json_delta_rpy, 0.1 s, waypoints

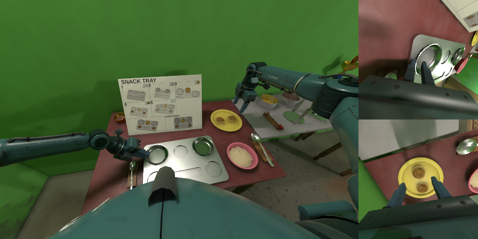R 597 -392 115, 1 1 -100, -100 -4 -1, 66. L 389 124 35, 7 -59 -81, 6 -80 59, 16. Base. Camera 109 -8 550, 69 -7 -72, -10 -100 0

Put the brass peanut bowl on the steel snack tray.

{"right": {"position": {"x": 0.6, "y": 0.5, "z": 0.5}}, "left": {"position": {"x": 0.5, "y": 5.0, "z": 10.0}, "rotation": {"roll": 0.4, "pitch": 0.5, "yaw": -0.2}}, "base": {"forward": -0.6, "left": -0.2, "turn_left": 0.0}}
